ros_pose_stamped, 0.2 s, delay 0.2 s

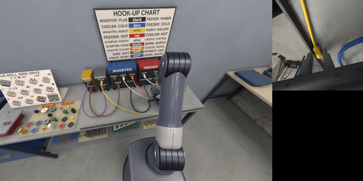R 366 -146 28, -34 -35 -87, 94 -4 -35, 27. Base. Head -8 48. Camera 19 142 718, 66 -9 -74, -14 -99 0
pose: {position: {x: 0.3665, y: -0.1458, z: 0.0276}, orientation: {x: 0.676, y: 0.692, z: -0.253, w: 0.003}}
gripper: {position: 0.0266}
base: {forward: 0.0000, left: 0.0000, turn_left: 0.000}
head: {pan: -0.140, tilt: 0.837}

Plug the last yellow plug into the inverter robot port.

pose: {position: {x: 0.3664, y: -0.1454, z: 0.0237}, orientation: {x: 0.676, y: 0.692, z: -0.254, w: 0.003}}
gripper: {position: 0.0139}
base: {forward: 0.0001, left: 0.0000, turn_left: 0.000}
